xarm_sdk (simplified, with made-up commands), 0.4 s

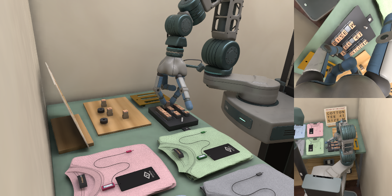R 434 9 55, 11 10 -99, 96 25 13, 13, tips 0 -16 158, 126 0 136, 0 16 157, 23 0 98. Base. Camera 650 702 353, -18 -91 -37, -98 19 2
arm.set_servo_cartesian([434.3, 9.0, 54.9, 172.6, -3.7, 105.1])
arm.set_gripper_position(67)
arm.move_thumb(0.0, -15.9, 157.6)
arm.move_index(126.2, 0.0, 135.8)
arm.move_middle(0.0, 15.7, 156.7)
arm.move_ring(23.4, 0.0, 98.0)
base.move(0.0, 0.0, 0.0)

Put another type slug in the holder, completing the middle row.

arm.set_servo_cartesian([432.7, 9.3, 49.9, 172.6, -3.7, 104.9])
arm.set_gripper_position(0)
arm.move_thumb(0.0, -13.1, 156.4)
arm.move_index(126.3, 0.0, 135.7)
arm.move_middle(0.0, 11.9, 154.8)
arm.move_ring(23.3, 0.0, 97.9)
